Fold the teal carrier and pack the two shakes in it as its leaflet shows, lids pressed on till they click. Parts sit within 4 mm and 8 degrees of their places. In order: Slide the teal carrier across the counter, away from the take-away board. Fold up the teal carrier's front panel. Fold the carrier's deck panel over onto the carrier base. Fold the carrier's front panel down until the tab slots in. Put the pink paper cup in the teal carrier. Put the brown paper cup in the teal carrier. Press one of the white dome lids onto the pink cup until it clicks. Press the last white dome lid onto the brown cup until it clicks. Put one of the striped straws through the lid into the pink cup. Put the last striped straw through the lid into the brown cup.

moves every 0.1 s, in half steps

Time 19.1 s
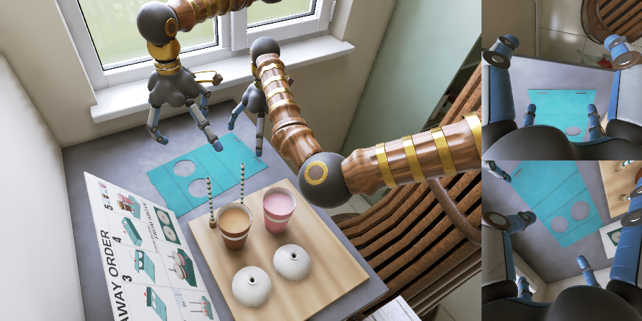C547 R460632408505600503428506431120t500425679i645500659m500564679r355500659e524565486 L520665444505600503599496484195t500610679i610500679m500390679r390500679e543608342

R498534493501534499500t500509500m500488500
R498532493503534500500t500511500m500487500
R498532490501534501500t500512500m500487498
R498532490500534500500t500512499m500487492
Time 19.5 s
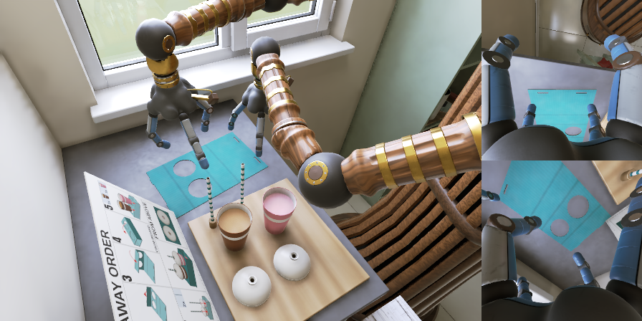C547 R460640407507600503412507453093t500437679i645500659m500549679r355500659e524570483 L520665444505600503599496484195t500610679i610500679m500390679r390500679e543608342

R498532493501534499500t500513500m500488488
R500530492503534500500t500512500m500494493
R498528493503530500500t500512497m500495493e499512483
R500526494501520501500t500512490
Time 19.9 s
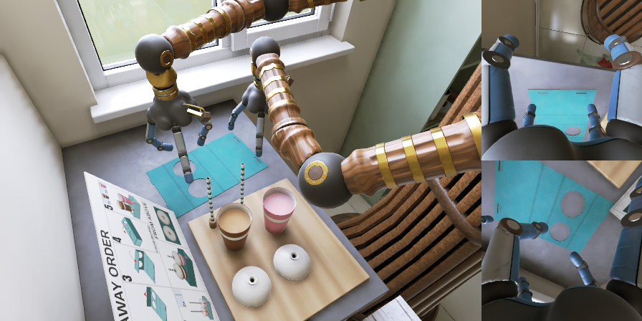C547 R459647405509600502403509477066t500453679i645500659m500538669r355500659e524574480 L520665444505600503599496484195t500610679i610500679m500390679r390500679e543608342

R503524497500510500500t500511488m500498497
R503514497t500505494
Rt500503496
R503498497t500501501i500500499m500496498r500500499
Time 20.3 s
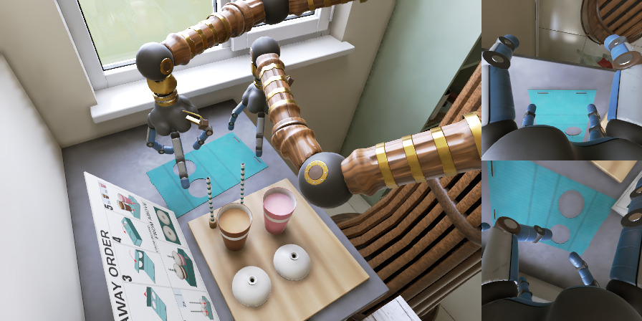C547 R459651405509600502402509481054t500463668i645500659m500535666r355500659e525576479 L520665444505600503599496484195t500610679i610500679m500390679r390500679e543608342

Rt500500501i501500499m500501500r499500499
Rt500501499m500499500
Rt500501497m500502501
Ri504500496r496500496
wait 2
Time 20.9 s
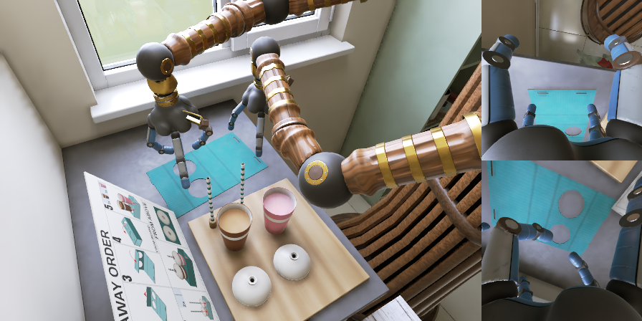C547 R459651405509600502402509481052t500464666i643500660m500535665r357500660e525576479 L520665444505600503599496484195t500610679i610500679m500390679r390500679e543608342

Ri504500496r496500496
Ri503500497r497500497
R504496496
hold
hold
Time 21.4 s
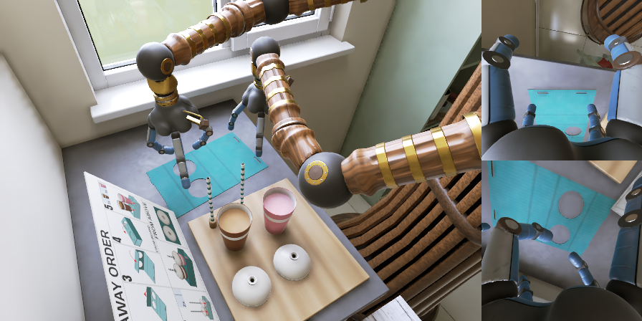C547 R459651405509600502402509481052t500464666i641500662m500535665r359500662e525576479 L520665444505600503599496484195t500610679i610500679m500390679r390500679e543608342

Ri503500497r497500497
hold
L501500499
Ri503500497r497500497 L501514496
L501530496
Ri503500497r497500497 L500540494
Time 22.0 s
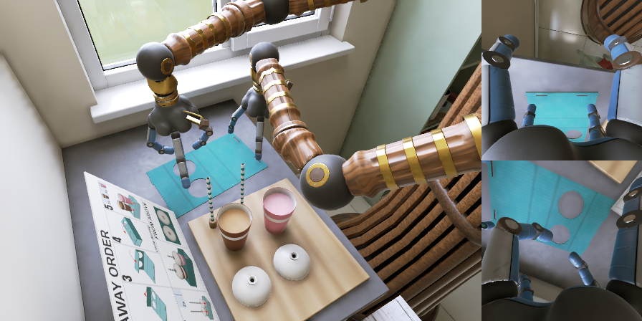C547 R459651405509600502402509481052t500464666i640500663m500535665r360500663e525576479 L520670444505600503599496484195t500610679i610500679m500390679r390500679e544609342

Ri503500497r497500497 L500542494
Ri503500497r497500497 L503536503
Ri503500497r497500497 L506526514500500503500e500498514
L509520522495500509500
